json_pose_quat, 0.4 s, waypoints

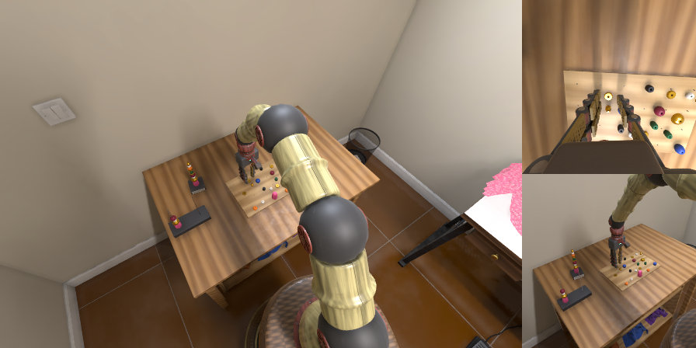R 701 118 50, 0 0 -100, 47 -88 0, 33. Base. Camera 52 180 977, 57 -11 -81, -18 -98 0
{"arm": {"position": [0.701, 0.118, 0.050], "rotation": [0.000, -0.970, -0.243, -0.001], "gripper": 0.033}, "base": [0.000, 0.000, 0.000]}

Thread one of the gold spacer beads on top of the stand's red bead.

{"arm": {"position": [0.700, 0.118, 0.026]}}
